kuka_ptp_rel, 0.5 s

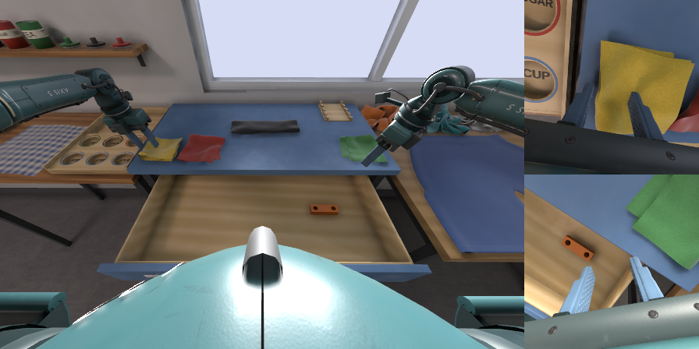R joints 96 66 -95 100 -80 79 -10, 471 -307 873, 8 21 -98, 70 -71 -9, 47. L joints 98 45 -115 55 -68 75 3, 586 398 828, 6 -12 -99, -3 -99 12, 46. Torso joints 289. Base. Head 0 49. Camera 107 0 1214, 66 0 -75, 0 -100 0

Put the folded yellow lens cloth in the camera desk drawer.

R: PTP_REL {A1 3.43, A2 -4.99, A3 -3.26, A4 -13.30, A5 0.36, A6 3.19, A7 10.80}
L: PTP_REL {A1 -0.24, A2 0.09, A3 -0.01, A4 0.20, A5 -0.06, A6 -0.30, A7 0.08}
SET_torso({t1 -2.1})
